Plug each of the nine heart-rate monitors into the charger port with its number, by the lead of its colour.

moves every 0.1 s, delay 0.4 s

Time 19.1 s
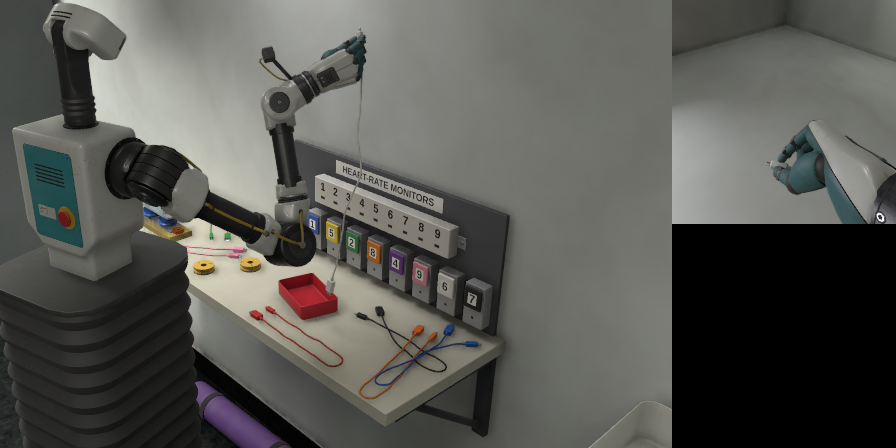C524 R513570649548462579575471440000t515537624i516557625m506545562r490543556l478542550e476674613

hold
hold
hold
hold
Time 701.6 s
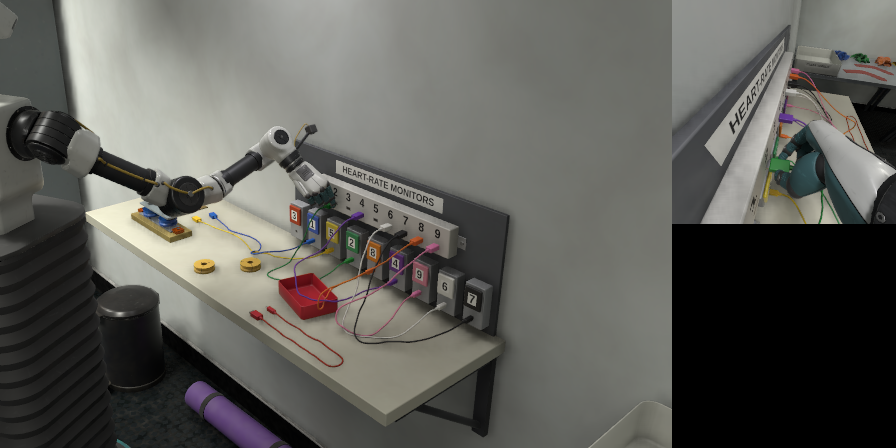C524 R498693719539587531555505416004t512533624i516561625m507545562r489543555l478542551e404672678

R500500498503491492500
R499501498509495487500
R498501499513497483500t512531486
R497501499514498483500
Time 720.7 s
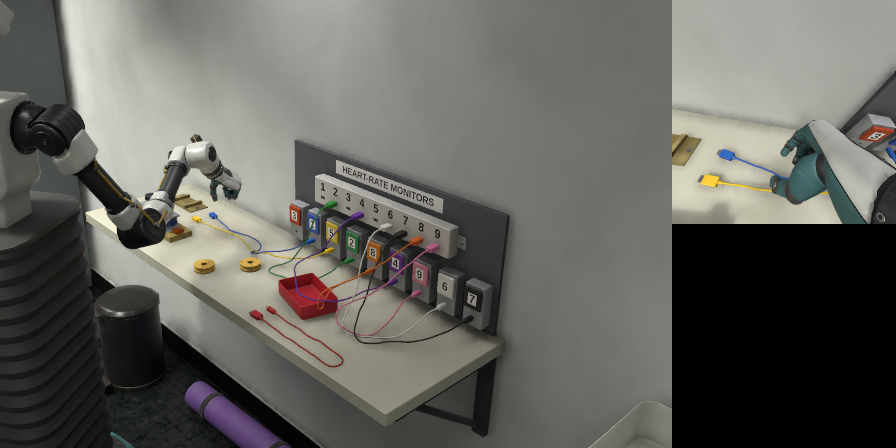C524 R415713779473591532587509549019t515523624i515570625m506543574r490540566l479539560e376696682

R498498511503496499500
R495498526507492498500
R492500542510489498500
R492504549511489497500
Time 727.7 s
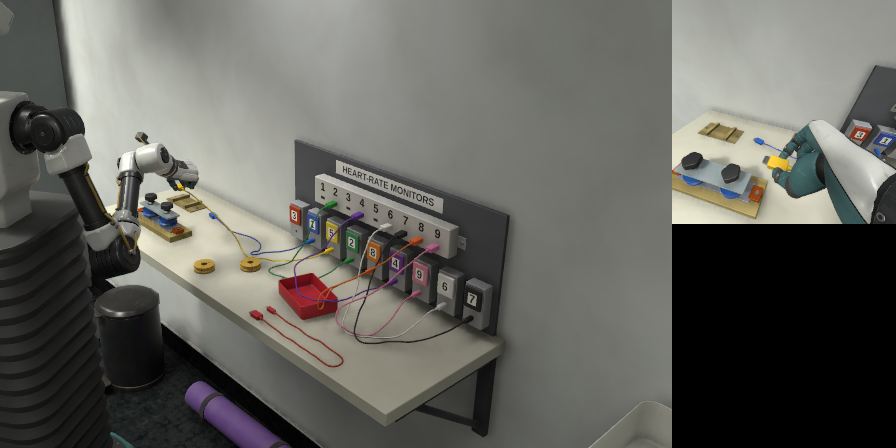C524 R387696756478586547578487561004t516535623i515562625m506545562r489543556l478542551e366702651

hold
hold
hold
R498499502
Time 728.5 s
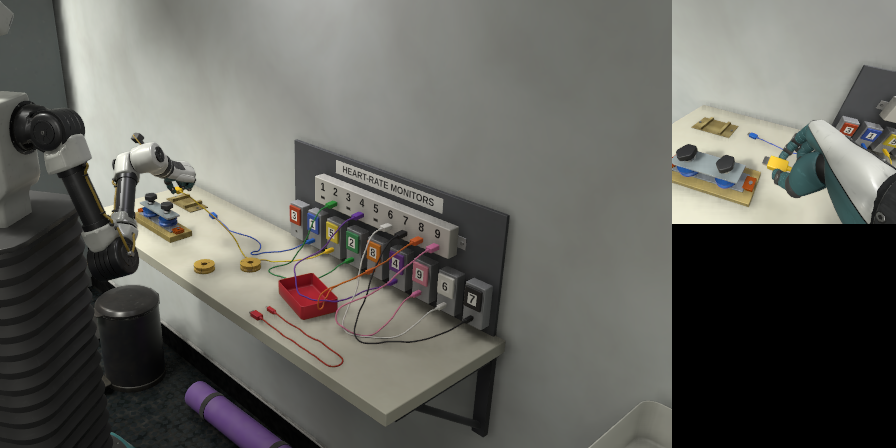C524 R387696752481587545579487560006t516533624i515562625m506545562r489543556l478542551e366702649

Rt502513496 B499498497
B495491489
B489483479
B484475469
B482471464
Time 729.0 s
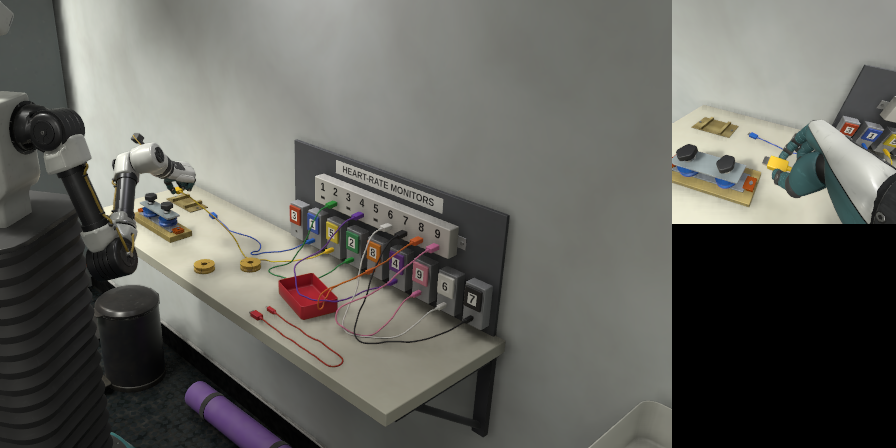C524 R387696752481587545579487560006t516533624i515562625m506545562r489543556l478542551e366702649

B482470464
B485475469
B489483478
hold
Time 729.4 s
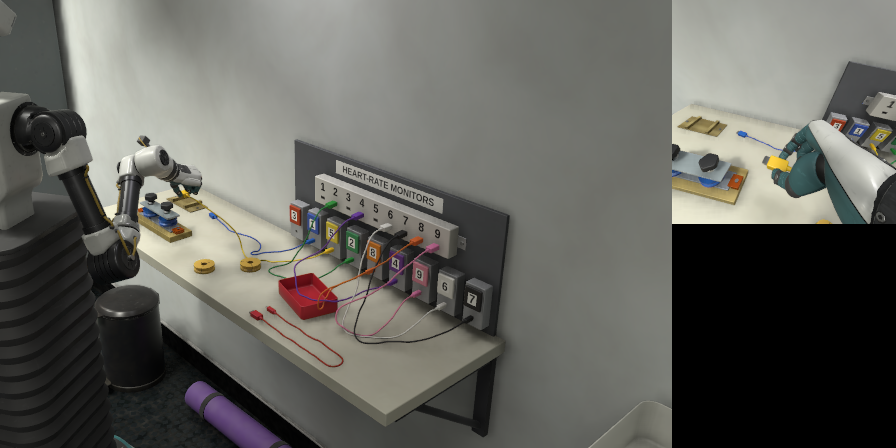C524 R395696743483588545582487556006t516533624i515562625m506545562r489543556l478542551e370702640

hold
hold
hold
hold
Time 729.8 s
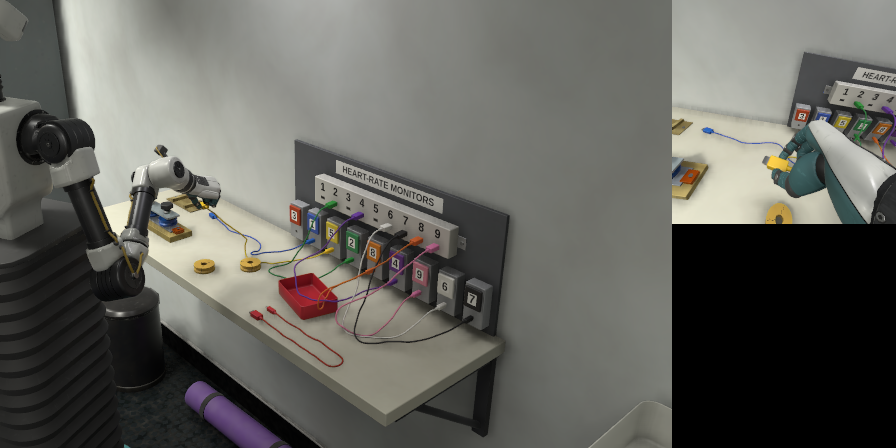C524 R411696723487587547587487548006t516533624i515562625m506545562r489543556l478542551e374702625

hold
hold
hold
hold
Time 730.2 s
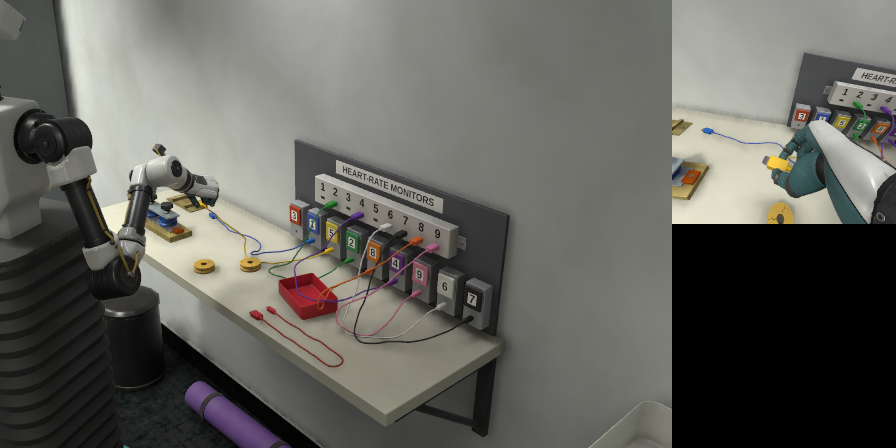C524 R409696724487587547587487548006t516533624i515562625m506545562r489543556l478542551e374703625

hold
hold
hold
R508497497499504498500
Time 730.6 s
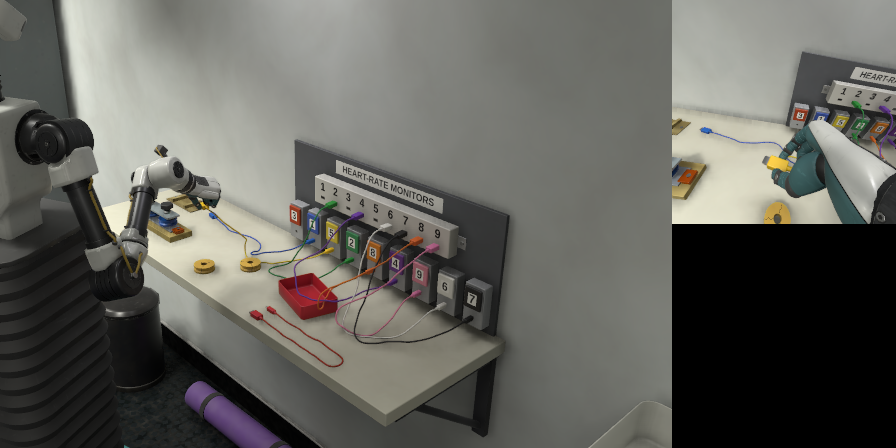C524 R411696723487587547587487548006t516533624i515562625m506545562r489543556l478542551e375702625

R518495494497509495500
R528493492496513493500
R534492492496515492500t501515495i503486495
R539492491496517492500t500513496i502487496
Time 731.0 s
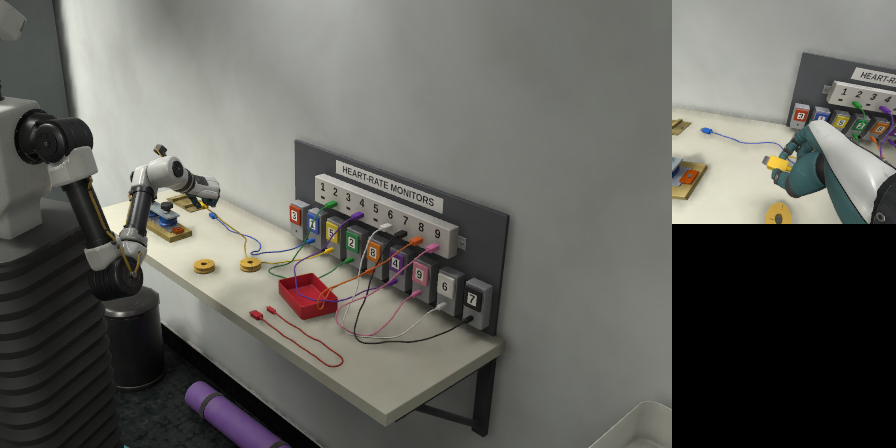C524 R410696723487587547587487548006t516533624i515562625m506545562r489543556l478542551e375702625

R542492491496518493500t501514495i502486495
R544491491497519494500t501513496i502487496
R546490490497519494500i502487496
R547488488497519494500
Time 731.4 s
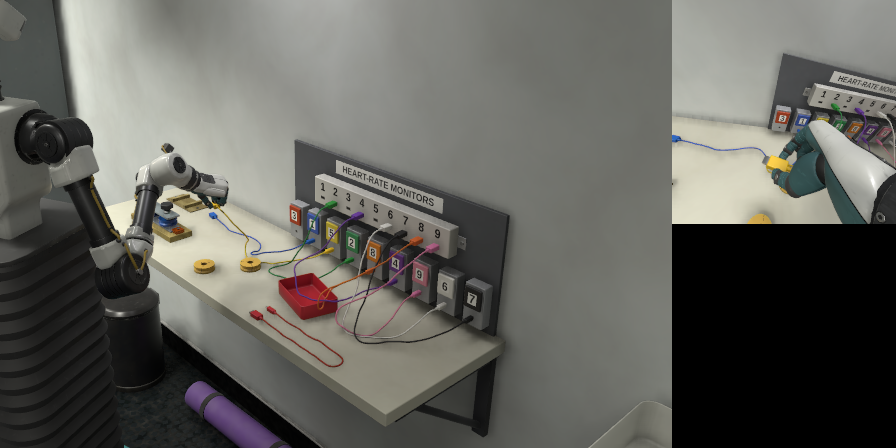C524 R421694720501590544592482535006t516533624i516562625m506545562r489543556l478542551e380701626

R547486487498519495500t501516494i502484494
R548485485499519495500t502519493i503481493
R548485483499520495500t502522491i504478491
R546486482500520496500t501514495i502485495
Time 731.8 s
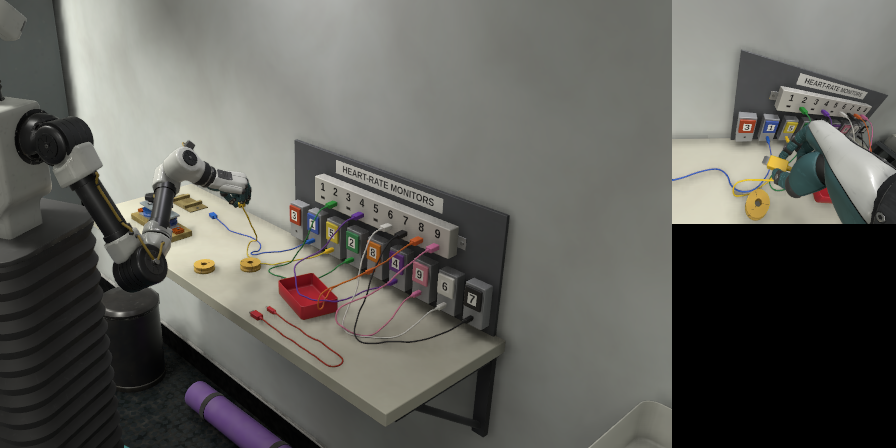C524 R440691715519591537596475512005t516533624i516562625m506545562r489543556l478542551e390696628

R546486480501520496500t501515495i503484494
R545487479502519497500t501518494i503481493
R546488477502519498500t501517494i503482493
R546490476504519499500t501514495i502486495
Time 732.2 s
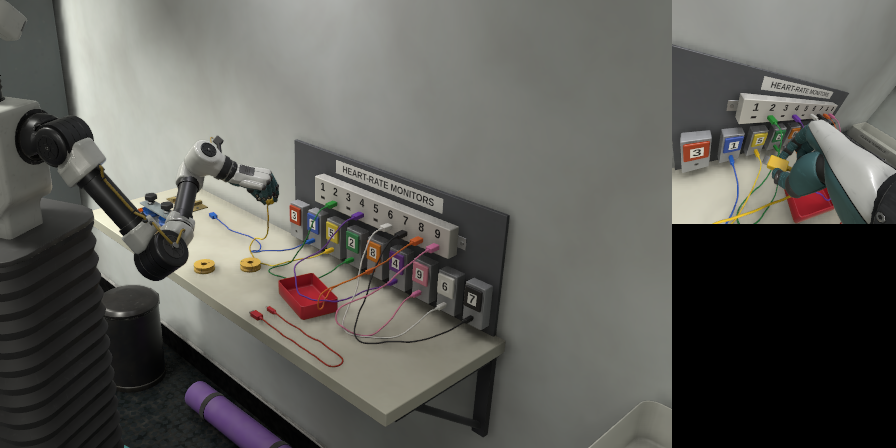C524 R457687710532590530595470491005t516534624i515562625m506545562r489543556l478542551e402688629

R547492475505519499500t502517494i503483494
R547496474506517500500t502520492i504480492
R547500474508516501500t502524491i504477491
R546508476511513503500t502526489i504474488
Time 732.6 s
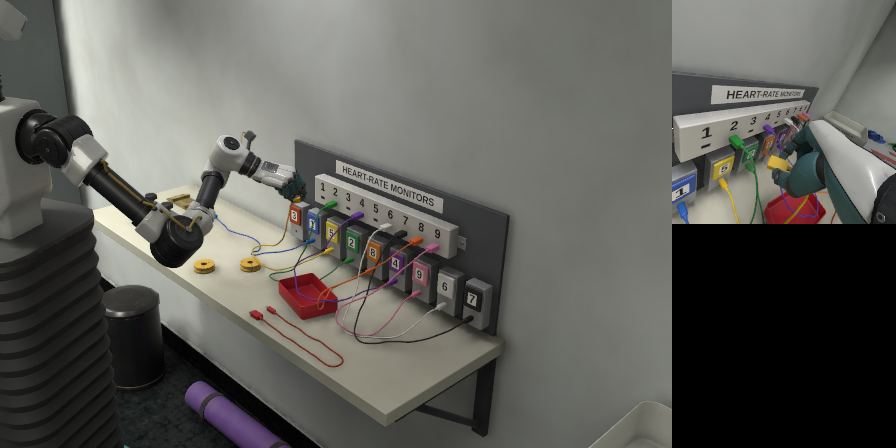C524 R479682700543588520586466462005t516533624i515562625m506545562r489543556l478542551e411679630

R543515480513511506500t503529487i505471486
R534520487515507507500
R525522494515504506500
R517520498513502505500
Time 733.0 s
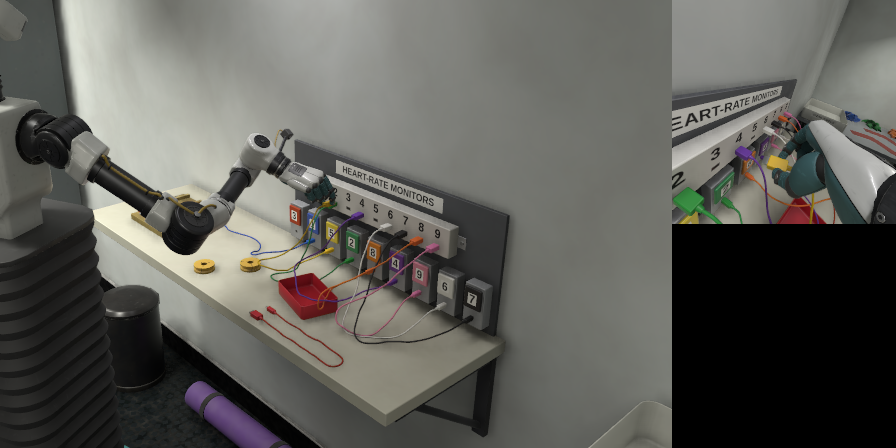C524 R499680689547587516574471439005t516534624i516562625m506545562r489543556l478542551e418671630

R511515500510502504500
R504508500506501502500
Rt503521492i504478491
R498498500t501513496i502486495
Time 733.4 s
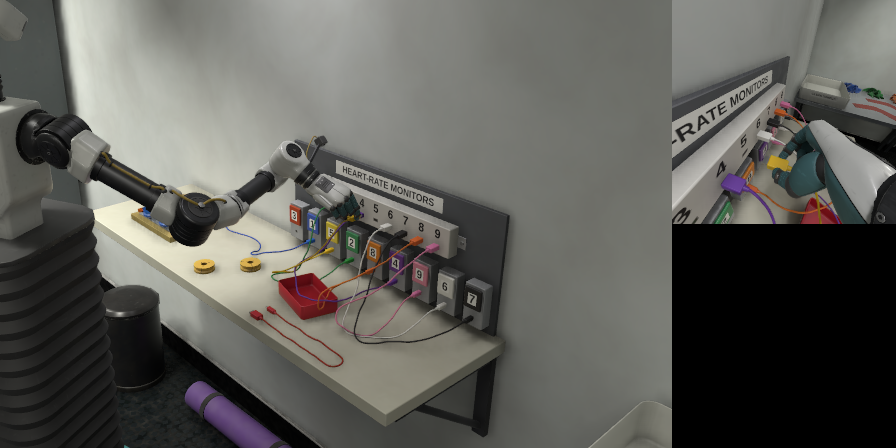C524 R513687683543587526568488428004t516534624i516562625m506545562r489543556l478542551e421666631

Rt501511497i500487496
hold
Rt502513496
hold
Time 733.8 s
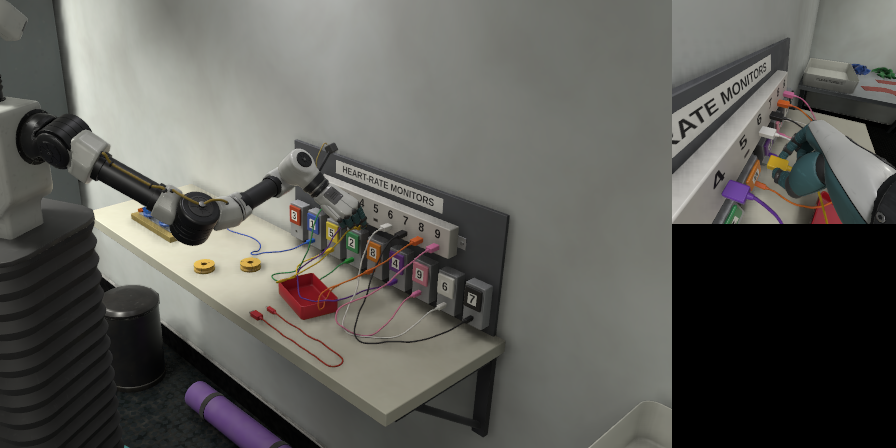C524 R517693683540585536567500426004t516534624i517562625m506545562r489543556l478542551e421666631

R498497499
hold
hold
hold
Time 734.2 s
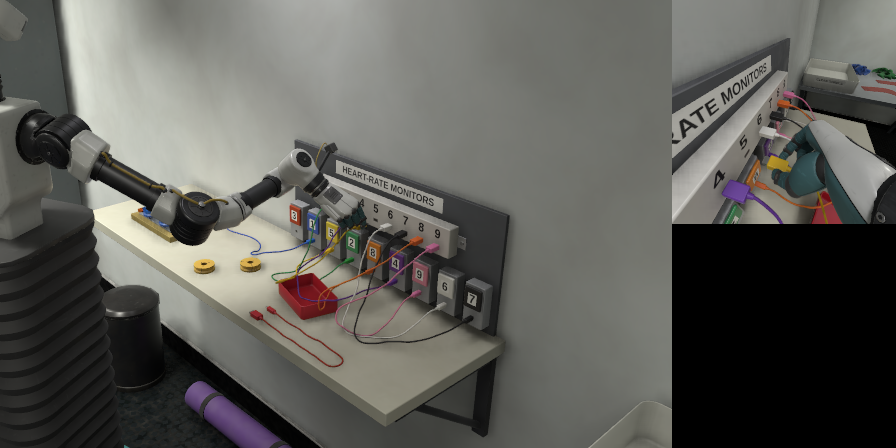C524 R517693684540585536567500426006t516533624i515562625m506545562r489543556l478542551e421666631

R505499505501499499500
R511500510502498498500
R512501512
R509499510500498499500
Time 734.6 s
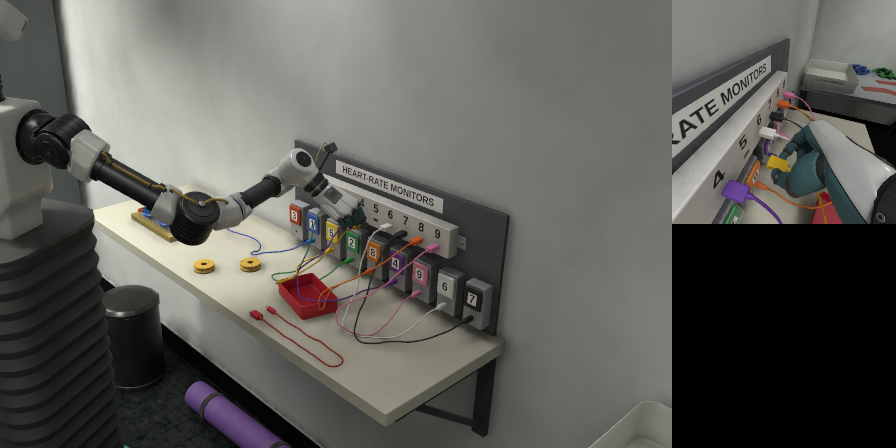C524 R517693683540585536567500426006t517533624i515562625m506545562r489543556l478542551e421666631

R505498507
R503497505500500499500
R502498503501502500500
R502498503501503500500
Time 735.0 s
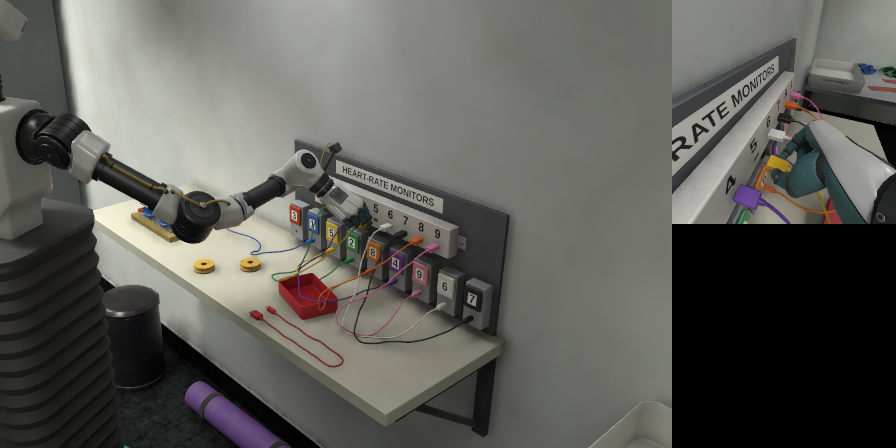C524 R521693687540583538569500427006t517533624i515562625m506545562r489543556l478542551e421668637

R502498503501505501500
R502498504501506501500t501515495i502486495
R501498504t502518494i503482494
Rt504521493i504479492
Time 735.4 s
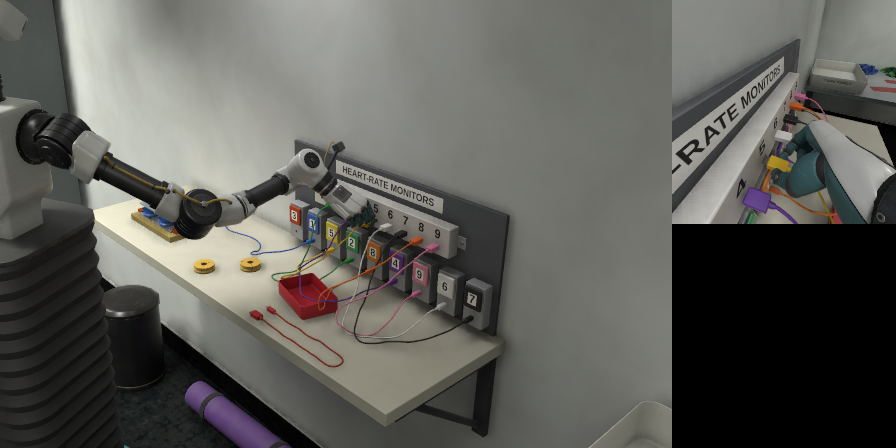C524 R523693689540583538568500427006t517533624i515562625m506545562r489543556l478542551e420669643

Rt505523491i504476490
Rt506526489i505473488
Rt507529487i506471486
R500498503500501500500
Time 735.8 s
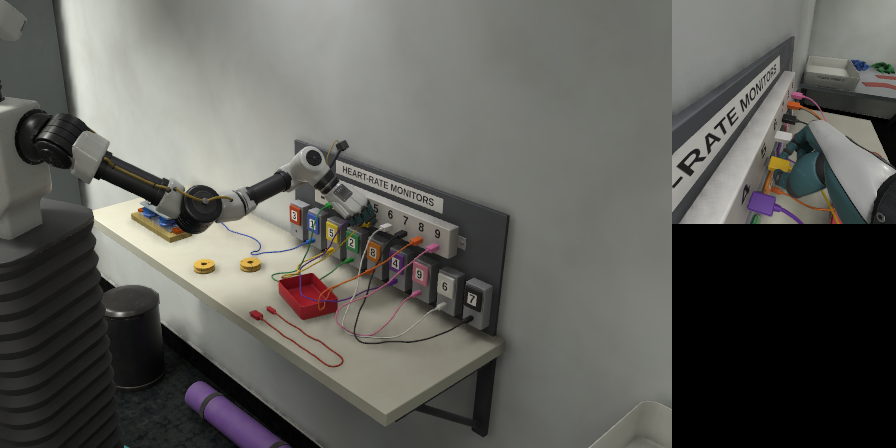C524 R524693689541584536564502423005t514534624i515562625m506545562r489543556l478542551e420668649

R500497505500502502500
R501497506500502503500
R502499506500502503500
R502500506500503502500
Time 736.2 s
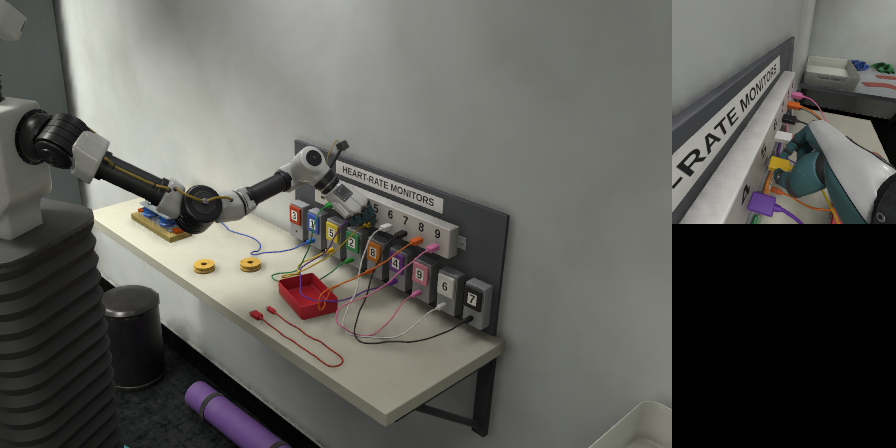C524 R524693689541584536564502423004t514534624i515562625m506545562r489543556l478542551e420668649

R502499506500503502500
R502498506500502501500
R502498506500501501500
Rt510527488
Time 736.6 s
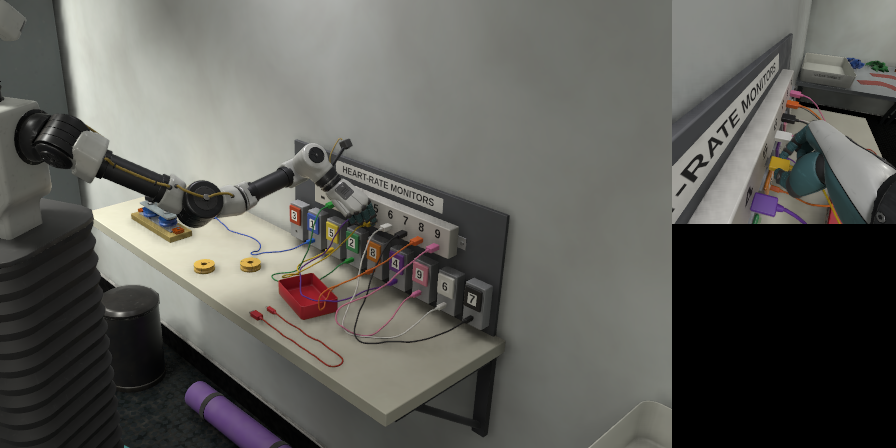C524 R524693690539585534561504421004t513535623i515562625m506545562r489543556l478542551e420667654

hold
hold
R500499503499494498500
R499499500499490496500
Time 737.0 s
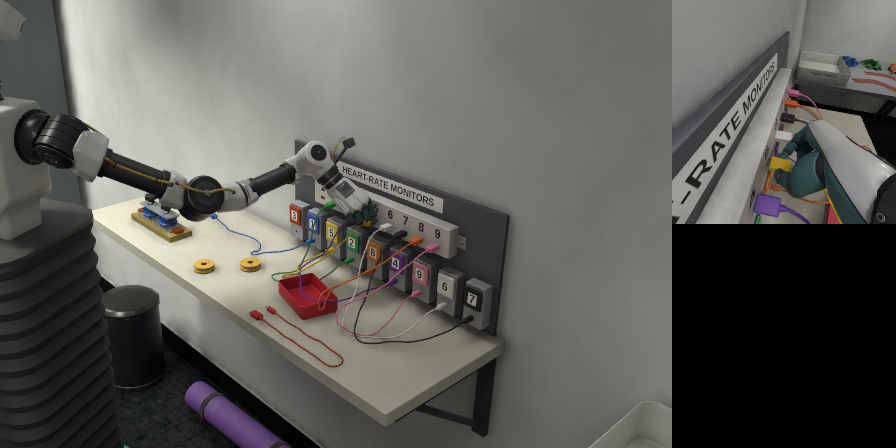C524 R525693690538587532558505419004t512535623i515562625m506545562r489543556l478542551e420665658

R499500499504491491500
R498500499510496487500
R497501500513498485500
R497501500514499484500
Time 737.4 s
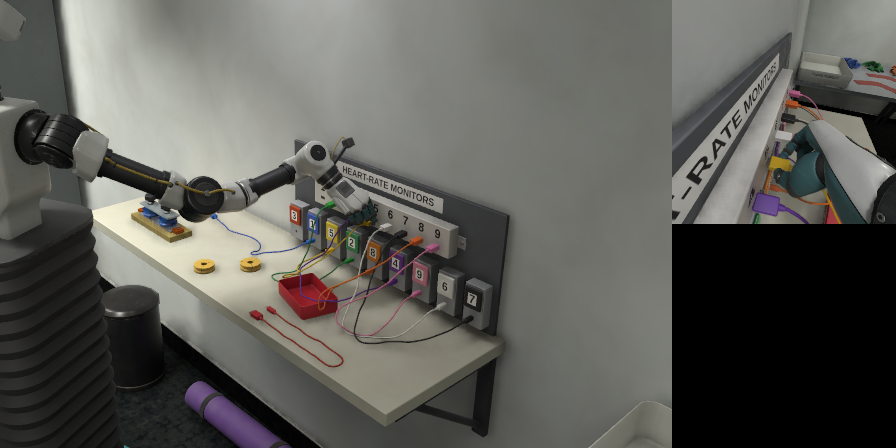C524 R524693690538587533561503421004t514535624i515562625m506545562r489543556l478542551e420665657

R498500500514499483500
R498500500514499483500
R498500500515499483500
R498499500514499485500
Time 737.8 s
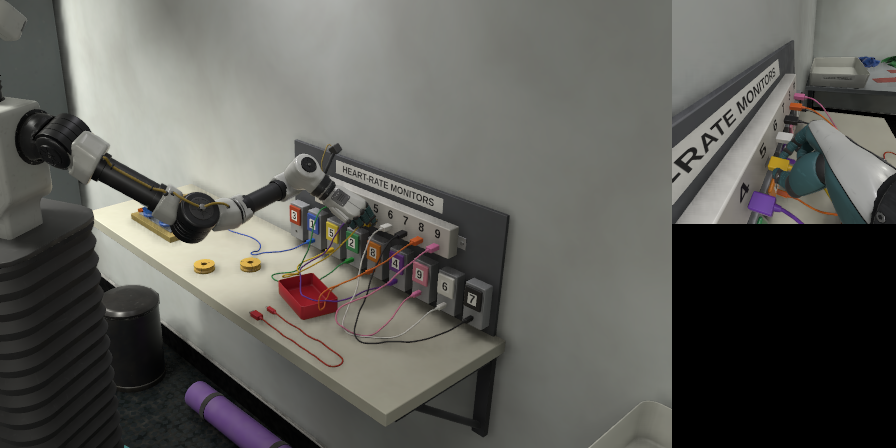C524 R524693689550574545566501425004t516534624i515562625m506545562r489543556l478542551e419670641

R498498501509499490500
hold
R499496502502500498500t504530486i506470486
hold
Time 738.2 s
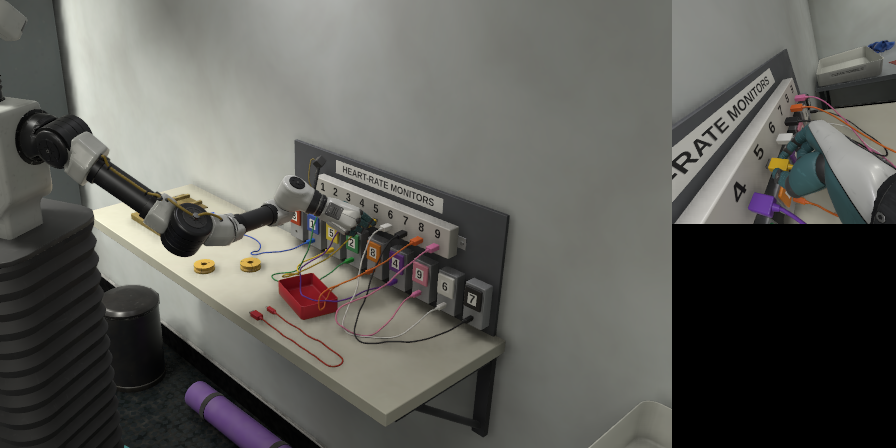C524 R524694689564552557567500425004t516534624i515562625m506545562r489543556l478542551e417672628

hold
hold
hold
R500495503501502499500
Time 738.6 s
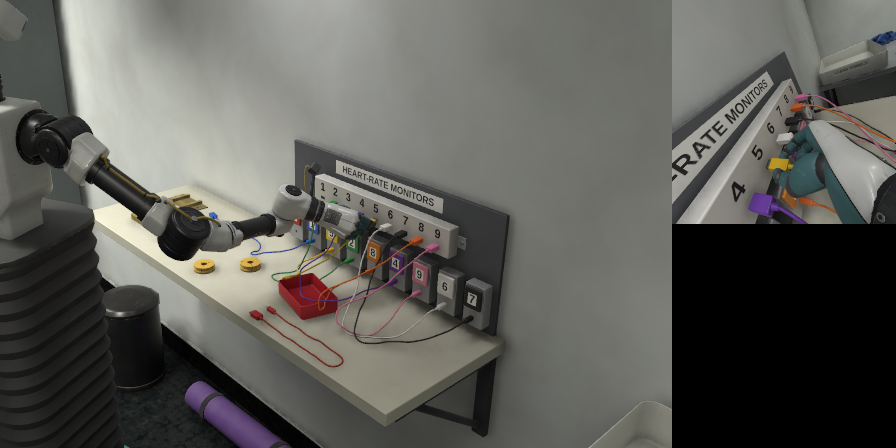C524 R524694689566545560567500426004t514534624i515562625m506545562r489543556l478542551e415673626

R501495505501504500500
R502494506501505500500
R503494507501504500500
R503493507501503500500
R503493508
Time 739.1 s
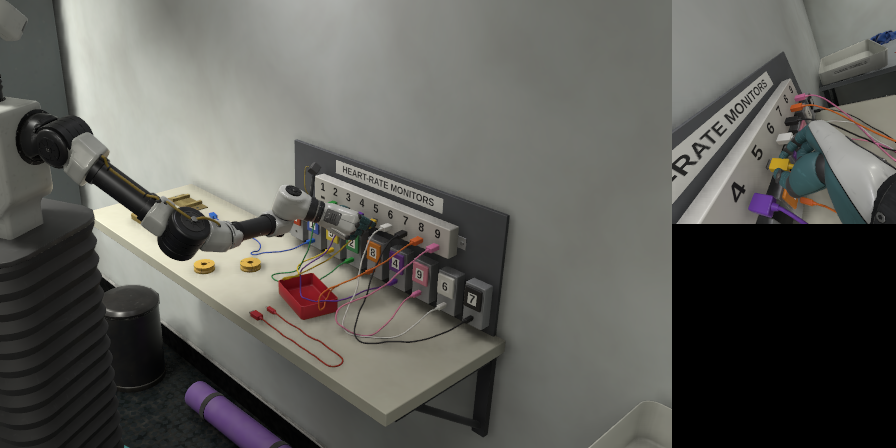C524 R524694689567545559566500425004t514535623i515562625m506545562r489543556l478542551e415674627

R503494508501501499500
R503497508
R503499508
R503499508
